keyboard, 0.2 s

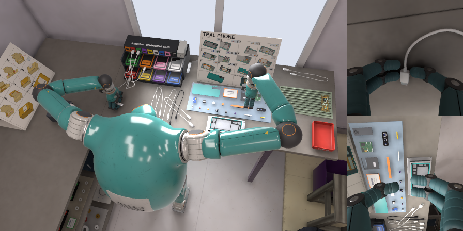R 257 1155 674, -1 100 -1, -21 -1 -98, 18, tips 0 -18 129, 12 17 130, -12 17 131. L -453 1349 810, 3 100 -2, 39 0 92, 16, tips 0 17 129, 12 -15 130, -12 -16 130. Base. Camera 1348, -8 88 47, 100 9 0

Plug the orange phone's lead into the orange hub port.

L> r4 w1 i6 j3 z3 index 0 -1 1
